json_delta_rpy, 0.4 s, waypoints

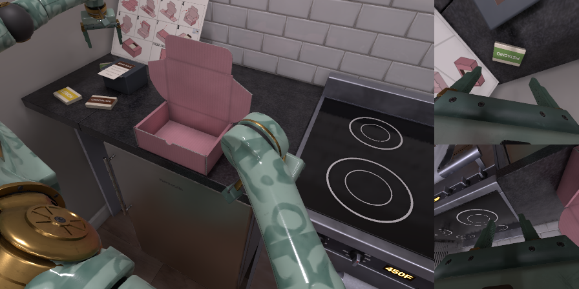R 475 -326 134, 64 0 -77, -1 100 0, 50. L 647 522 111, 13 22 -97, -86 51 0, 103. Base. Camera 94 -446 548, 59 43 -68, 62 -79 3

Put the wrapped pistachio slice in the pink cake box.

{"right": {"position": {"x": -0.1, "y": -0.2, "z": -0.1}}, "left": {"position": {"x": -0.3, "y": -3.6, "z": -85.5}, "rotation": {"roll": 0.0, "pitch": 0.1, "yaw": -0.7}}}
